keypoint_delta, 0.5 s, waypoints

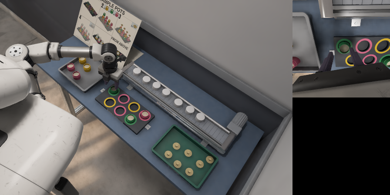R -106 939 719, 0 100 0, 88 0 -47, 50. Base. Camera 1004, 6 82 57, 100 -8 0

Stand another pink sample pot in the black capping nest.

R323489576501500500501500500 B500500500
